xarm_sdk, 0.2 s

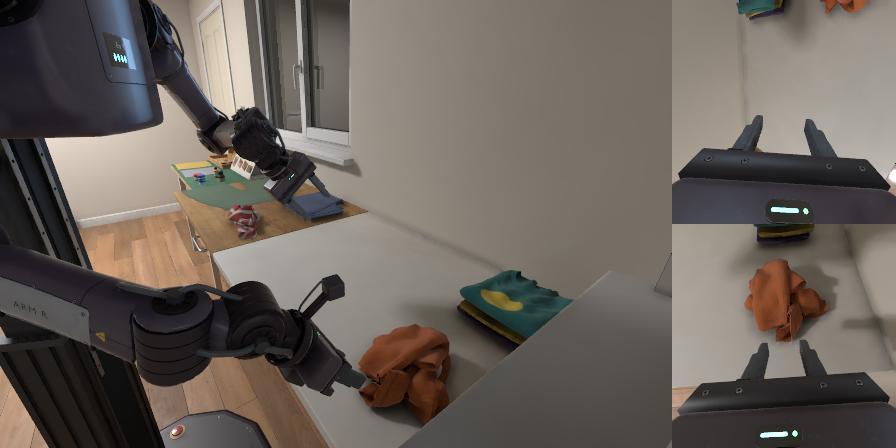R 428 -217 914, 58 27 -77, 42 -91 0, 44. L 416 125 1069, 59 27 -76, -69 -33 -64, 60. Base. Camera 364 -560 1305, 13 91 -39, 99 -15 -1
right.set_servo_cartesian([428.5, -216.7, 913.6, 179.9, -39.9, 25.0])
right.set_gripper_position(339)
left.set_servo_cartesian([416.2, 125.4, 1069.0, -139.9, -0.4, -64.9])
left.set_gripper_position(462)
base.move(0.0, 0.0, 0.0)

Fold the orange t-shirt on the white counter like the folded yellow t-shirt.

right.set_servo_cartesian([428.4, -216.8, 913.7, 179.8, -39.9, 25.1])
left.set_servo_cartesian([415.7, 125.4, 1069.2, -139.9, -0.4, -64.9])
base.move(0.3, 0.0, 0.0)
